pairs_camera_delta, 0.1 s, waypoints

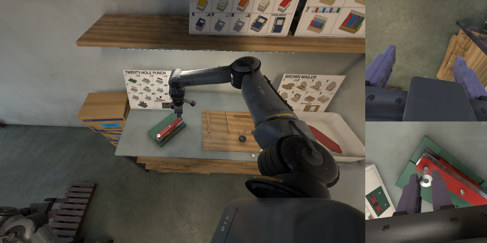R -23 -47 820, 1 53 85, 0 85 -53, 21. L -537 405 525, 0 53 85, 0 -85 53, 94. Base. Camera 811, 0 -53 -85

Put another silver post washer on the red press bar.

R: position x=+2 y=+2 z=+3 rotation rx=+0.1 ry=+0.0 rz=-0.1 grip=-21 | L: position x=+0 y=+0 z=-1 | base forward=+0 left=+0 turn_left=+0.0
